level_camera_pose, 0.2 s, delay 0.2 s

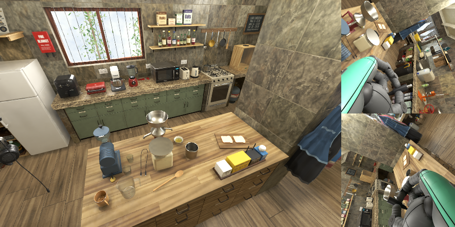R -613 435 184, 9 -5 99, 95 29 -7, 0, tips 19 35 106, 19 56 108, 7 45 63, -10 44 56, -22 42 51. L -872 437 516, 71 -4 -71, -68 -28 -67, 1, tips 18 -35 106, 20 -56 108, 6 -46 63, -10 -44 56, -23 -42 51. Base. Camera 1155, 0 58 81, 100 0 0
R347609296509495599595529493000t500500500i500500500m500500500r500500500l500500500 L282609379571496429432472433001t500500500i500500500m500500500r500500500l500500500 B500500500

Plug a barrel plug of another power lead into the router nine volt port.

R346609297509495599595529493000t500508496i502491494r500500499 L282609380571496429432471433000t501491496i501509495 B500493505
